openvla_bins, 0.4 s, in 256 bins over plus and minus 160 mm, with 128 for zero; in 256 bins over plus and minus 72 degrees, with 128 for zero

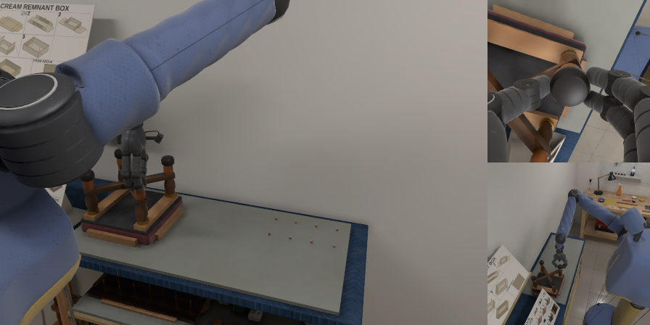R -324 56 1241, -1 91 41, -5 41 -91, 37, tips 0 -31 176, 15 28 177, -15 28 177. Base. Camera 801, 1 -91 -41

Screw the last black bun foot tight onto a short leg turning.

128 128 128 127 195 158 36 128 128 128 128 128 128 128 128 128 128 128 128
